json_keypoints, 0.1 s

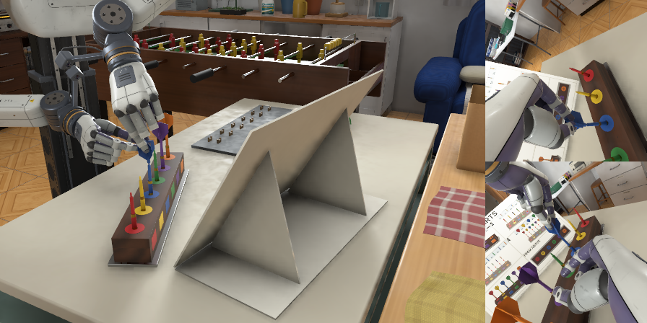R 446 -47 106, 62 73 -27, 76 -65 0, 7, tips 15 31 124, 15 63 126, 7 43 74, -10 40 66, -22 39 59. L 573 -87 154, 13 27 -95, -87 50 2, 0, tips 14 -37 124, 17 -51 125, 7 -45 63, -10 -43 56, -22 -42 51. Base. Camera 1279 -425 448, -72 57 -40, 62 78 0
{"right": {"points": [371.1, -135.3, 138.2, 435.4, -38.4, 105.6, 456.2, -56.0, 105.7], "thumb": [15.5, 30.7, 124.3], "index": [15.4, 63.0, 125.7], "middle": [6.5, 43.0, 73.9], "ring": [-10.2, 39.9, 65.7], "little": [-21.7, 39.5, 59.4]}, "left": {"points": [557.5, -118.9, 268.1, 564.8, -81.9, 153.8, 582.2, -91.8, 153.4], "thumb": [13.9, -36.9, 123.6], "index": [16.6, -51.1, 125.5], "middle": [6.5, -44.8, 62.5], "ring": [-9.8, -43.0, 55.7], "little": [-22.3, -41.8, 50.6]}, "base": [0.0, 0.0, 0.000]}

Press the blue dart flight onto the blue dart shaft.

{"right": {"points": [371.3, -135.2, 138.4, 435.4, -38.2, 105.8, 456.6, -56.1, 105.9], "thumb": [15.5, 30.8, 124.3], "index": [15.8, 62.7, 125.8], "middle": [6.5, 43.1, 74.0], "ring": [-10.2, 39.9, 65.5], "little": [-21.5, 39.2, 59.5]}, "left": {"points": [555.4, -114.1, 263.6, 565.0, -80.6, 148.3, 582.4, -90.5, 148.6], "thumb": [19.9, -62.4, 112.4], "index": [21.7, -27.2, 113.5], "middle": [6.5, -44.8, 63.3], "ring": [-9.9, -43.1, 55.6], "little": [-22.0, -41.8, 50.5]}}
